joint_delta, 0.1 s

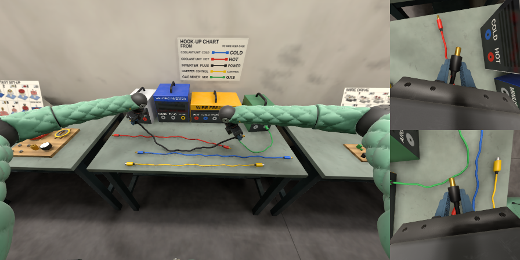R joints 86 41 -102 109 -116 101 -37, 747 -227 913, 14 -48 -87, -96 -29 0, 25. L joints 80 55 -90 98 -125 93 -69, 838 443 930, 19 45 -87, 91 -40 -1, 25. Torso joints 705. Base. Head 3 40. Camera 149 6 1472, 76 4 -65, 5 -100 0

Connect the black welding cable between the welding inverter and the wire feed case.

R517497499487480463404476 L503478499480494460429475 B500500500
